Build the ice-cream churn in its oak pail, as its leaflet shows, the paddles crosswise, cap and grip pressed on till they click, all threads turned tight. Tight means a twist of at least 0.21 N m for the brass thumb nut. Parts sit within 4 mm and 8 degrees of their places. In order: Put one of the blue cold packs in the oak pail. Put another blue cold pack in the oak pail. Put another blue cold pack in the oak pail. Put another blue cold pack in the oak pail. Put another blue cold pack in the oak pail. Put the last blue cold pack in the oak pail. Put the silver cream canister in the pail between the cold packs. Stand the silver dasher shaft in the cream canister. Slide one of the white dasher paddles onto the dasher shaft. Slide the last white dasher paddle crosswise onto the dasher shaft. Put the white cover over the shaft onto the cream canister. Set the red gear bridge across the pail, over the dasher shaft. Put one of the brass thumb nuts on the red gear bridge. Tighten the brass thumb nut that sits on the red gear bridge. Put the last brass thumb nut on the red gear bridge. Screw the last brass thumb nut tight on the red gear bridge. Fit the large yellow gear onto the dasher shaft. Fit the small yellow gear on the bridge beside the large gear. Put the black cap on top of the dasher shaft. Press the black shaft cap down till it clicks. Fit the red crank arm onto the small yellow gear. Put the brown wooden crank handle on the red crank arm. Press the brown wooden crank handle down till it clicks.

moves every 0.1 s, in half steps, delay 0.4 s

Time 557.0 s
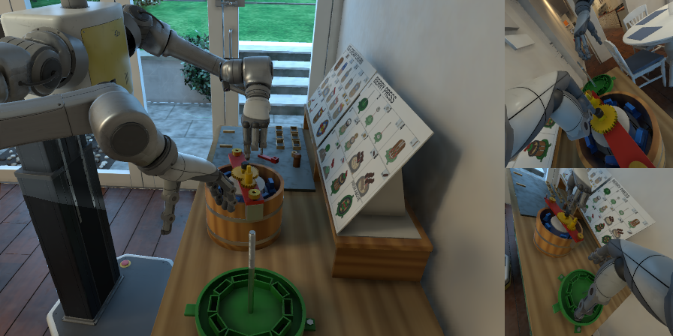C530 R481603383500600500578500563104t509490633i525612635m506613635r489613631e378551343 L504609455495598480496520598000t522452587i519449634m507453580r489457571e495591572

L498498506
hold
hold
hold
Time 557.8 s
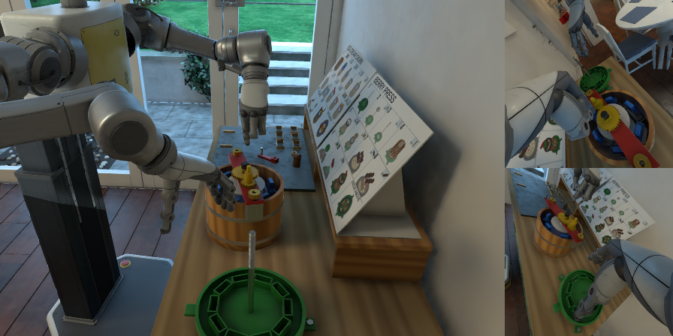C530 R480603383500600500578500563104t509490633i525612635m506613635r489613631e377551343 L504600455500600500496500600000t522452587i519449634m507453580r489457571e502576564

Li500498501
Lt500499507i499490503
Lt496506529i497470505
Lt491530545i497453502
Lt488555537i499451497
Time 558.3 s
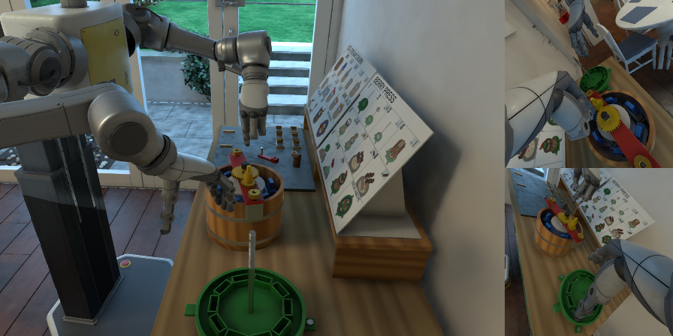C530 R480603383500600500578500563104t509490633i525612635m506613635r489613631e377551343 L504600454500600500496500600000t522452587i519449634m507453580r489457571e502576563

Lt490549519i500465495
Lt495530503
Lt498512498
hold
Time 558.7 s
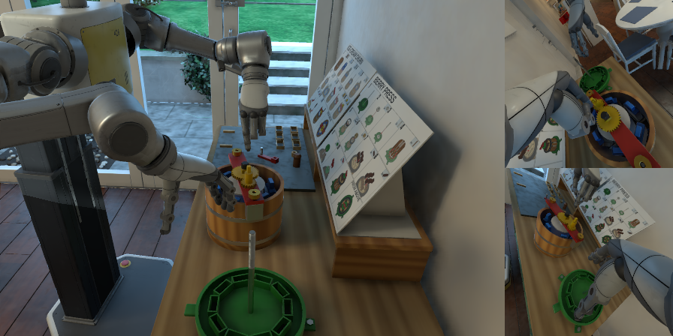C530 R480603383500600500578500563104t509490633i525612635m506613635r489613631e377551343 L504600454500600500496500600004t519458615i516423639m507453580r489457571e502576563

L498500506500498500500t500499500i500502501
L503506520500486502500t501493501i500506501
L508514538500472504500t502490501i500510501
L516524559498456506500t502489500i500510500
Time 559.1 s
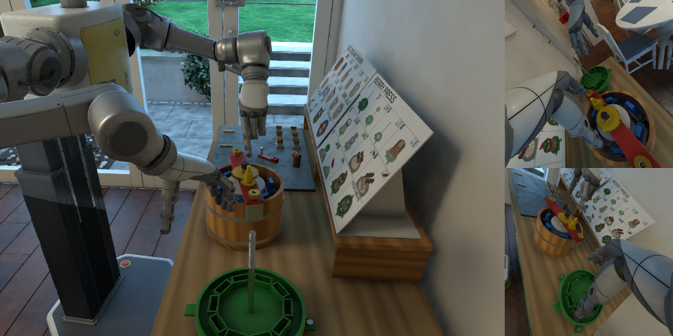C530 R480603383500600500578500563104t509490633i525612635m506613635r489613631e377551343 L504600454500600500496500600070t509507634i516389635m507453580r489457571e502576563

L519530575496444508500t502490500i500510500
L519534583496438510500t502491500i500510500
L521534587496436510500t502491500i500511500
L521536587494434510500t502490500i500511500
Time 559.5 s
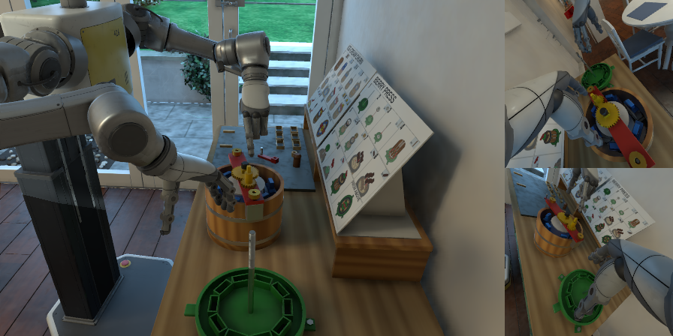C530 R480603382500600500578500563104t509490633i525612635m506613635r489613631e377551343 L505602458498600500486500599063t510503634i516395636m507453580r489457571e501578567

L523536587494434510500t502490500i500511500
L521538589494434508500t502490500i500511500
L521536589492434506500t501492500i500505500
L521536589492432504500t501493500i500505500
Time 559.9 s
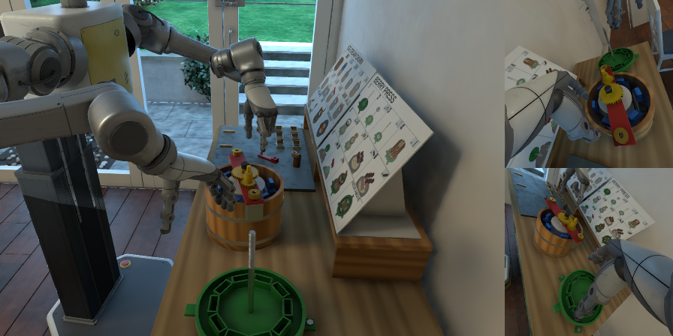C530 R480603383500600500578500563104t509490633i525612635m506613635r489613631e377551343 L509608474493600495446501584044t512491634i516408636m507453580r489457571e493588582

L521538589492432504500t499502500i500504500
L519538587490434502500t500496499i501512498m500500498r500500498e443542536
L519538587490434502500t500499500i500502500m501500500r501500500
L519538587490432500500t500499500i500501500m500500501r500500501
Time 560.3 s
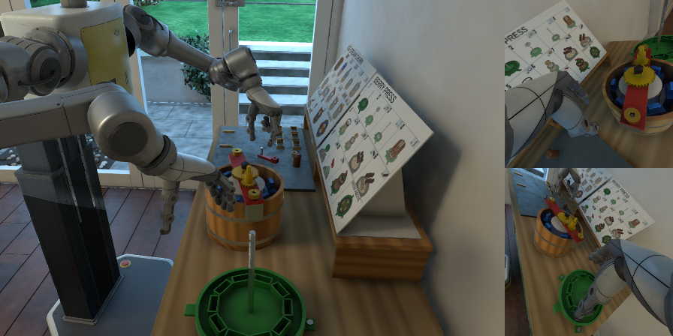C530 R480603383500600500578500563104t509490633i525612635m506613635r489613631e377552343 L513615489491599486416500555028t514480634i516420636m507453580r489457571e482599595

L519538587490432498500t500494499i500504499m500500499r500499500
L519538587490432498500t500498500i499498500m499500500r500500501
L519538587492434496500e450536506
L517538585492434494500e454534500
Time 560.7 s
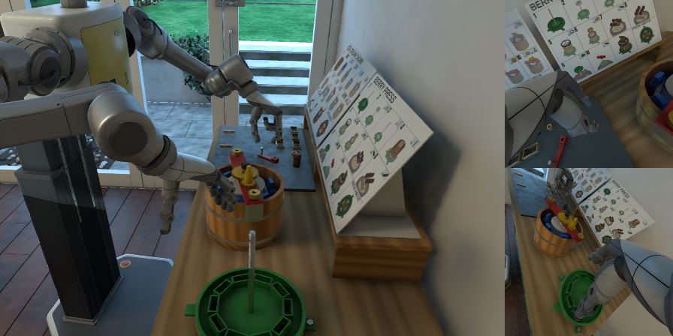C530 R480603383500600500578500563104t509490633i525612635m506613635r489613631e377552343 L519624509499597474400500504019t514476634i517428635m507453579r489457570e469608603

L517536581492436494500m500500501e458534492
L513534571494444494500e466530487
L512532557496454494500e474524487
L507538534498470496500e480520489
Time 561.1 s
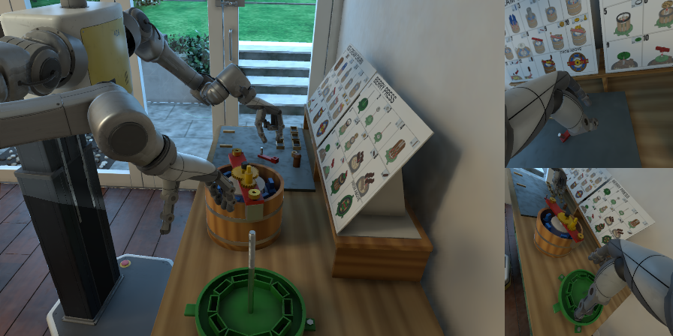C530 R480603383500600500578500563104t509490633i525612635m506613635r489613631e377552343 L523631527514594469410500457018t515473634i516426635m506453579r489457571e457617606

L503540516500486498500
L500528506
L500510502500498500500
L498500502
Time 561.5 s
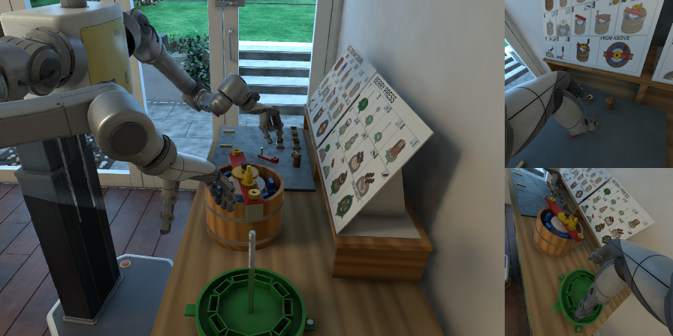C530 R480603383500600500578500563104t509490633i525612635m506613635r489613631e378552343 L527638541530592473434500425019t515474634i516424635m507453580r490457572e449623605

hold
hold
hold
L500498504
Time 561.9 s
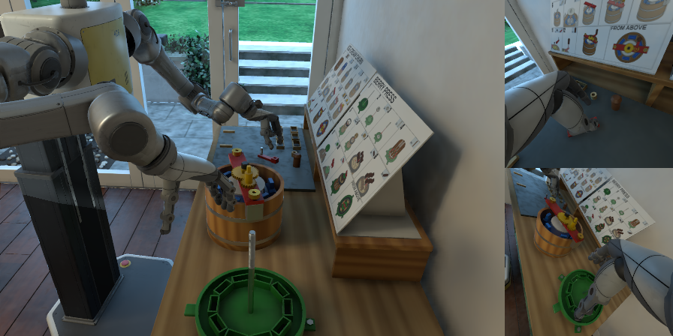C530 R480603383500600500578500563104t509490633i525612635m506613635r489613631e378552343 L528644543532591475439500421019t515474634i516424635m507453580r490457572e446625604

hold
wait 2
L498524502500502500500
L498550502500504500500
L498560502500506500500e478506507
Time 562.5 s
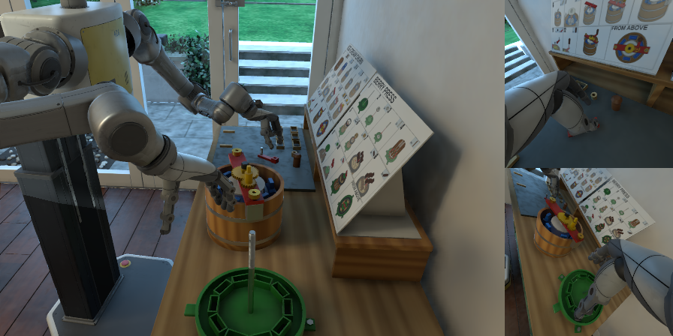C530 R480603383500600500578500563104t509490633i525612635m506613635r489613631e378552343 L528644544532591475439500421019t515474634i516424635m507453580r490457572e446625604

L498552502e484502507
L498542502
L498530502498502500500
L498516502
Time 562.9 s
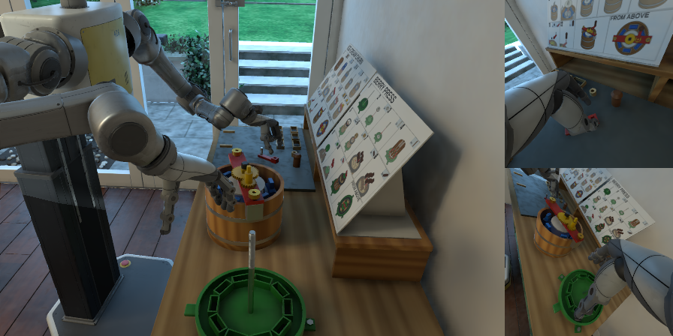C530 R480603383500600500578500563104t509490633i525612635m506613635r489613631e378552343 L528651544532592475438500422019t515474634i516424635m507453580r490457572e444626604

hold
hold
Lt500499500i500502500
Lt501496500i500505500
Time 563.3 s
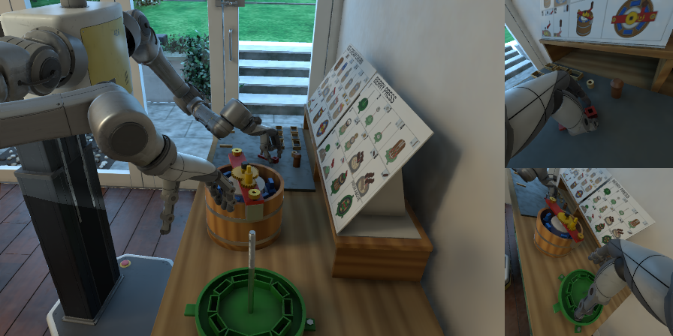C530 R480603383500600500578500563104t509490633i525612635m506613635r489613631e378551343 L528659544531591474436500423019t515474634i516424635m507453580r490457572e441627605

hold
Lt501496500i500505500
Lt500497500i500505500
Lt500497500i500505500
Lt500497500i500505500
Lt501497500i501506500
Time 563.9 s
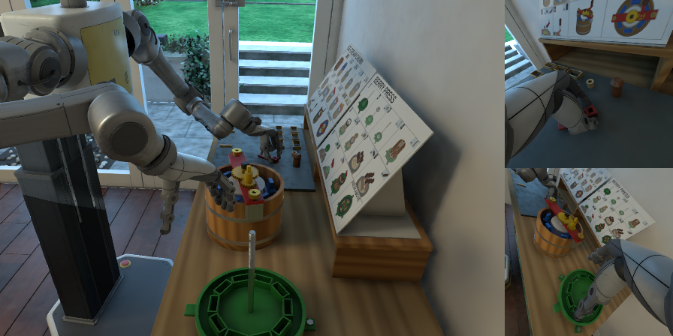C530 R480603383500600500578500563104t509490633i525612635m506613635r489613631e378551343 L528659544531591474436500423016t515472634i516427635m507453580r490457572e441627605

Lt500497499i501505498r500500499
Lt501489497i502511496m500500497r500500497
Lt502481494i503517493
Lt502480494i503517494m500500496r500500497
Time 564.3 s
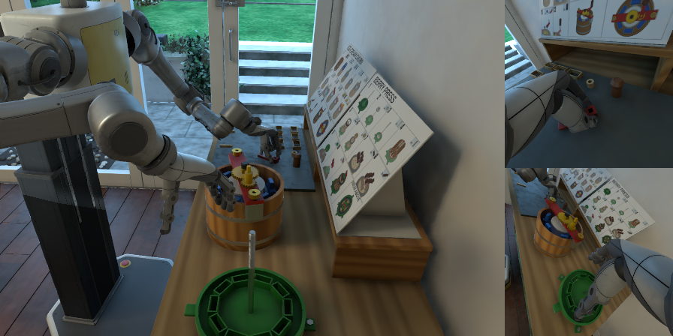C530 R480603383500600500578500563104t509490633i525612635m506613635r489613631e378551343 L528659544531591474436500423009t515468634i516432636m507453580r490457572e441627605

Lt502480494i503518494m500500497r500500497
Lt502481494m500500497r500500497
Lt502481494m500500497r500500497
Lt502482494m500500497r500500497
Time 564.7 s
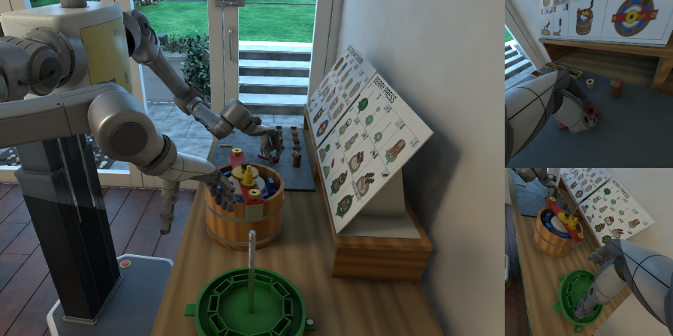C530 R480603383500600500578500563104t509490633i525612635m506613635r489613631e378551343 L528659544531591474436500423008t516467634i517435635m507453578r490457569e441627605

Lt502482494m500500497r500499497
L498494502t502482494m500500497r500499497
L498472498500502500500t502482494i501519493m500500497
L496450492500506500500t502482494m500500497r500499498
